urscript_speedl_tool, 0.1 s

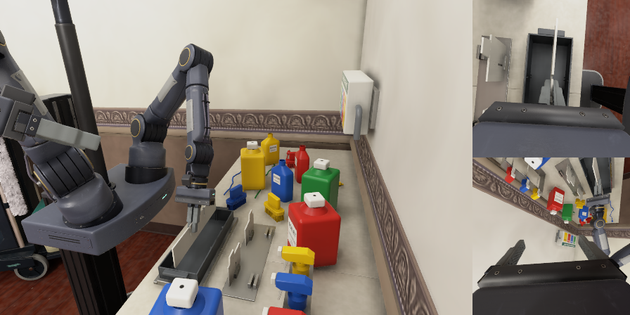R -244 127 432, 76 49 43, -58 23 78, 110. L -153 497 735, -12 90 -41, -96 -1 28, 4. Base. Camera 593, -2 35 94, 100 4 0

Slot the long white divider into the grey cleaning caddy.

speedl(in_tool([0.000, 0.000, 0.000, 0.00, 0.00, 0.00]), a=5) # right
rq_move(0) # right
speedl(in_tool([-0.010, -0.001, 0.023, 0.00, 0.00, 0.00]), a=5) # left
rq_move(255) # left
set_base([0.000, 0.000, 0.00])
